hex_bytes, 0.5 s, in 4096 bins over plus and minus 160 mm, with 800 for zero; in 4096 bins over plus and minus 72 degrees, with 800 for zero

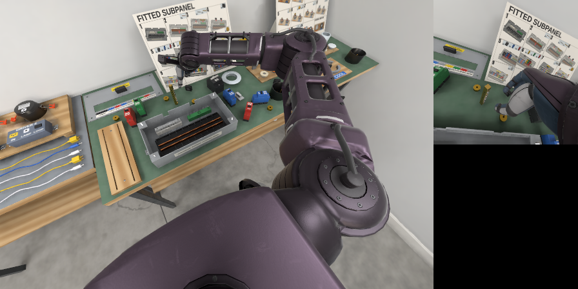R -147 384 484, -30 95 -6, -20 0 98, 17, tips 13 19 105, 13 60 106, 6 36 62, -9 34 55, -18 33 50. Base. Camera 1371, 0 88 47, 100 0 0

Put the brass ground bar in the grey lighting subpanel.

7BE87B9A770BA1A9B0CB0800800800800800800800800800800800800800800800800800800
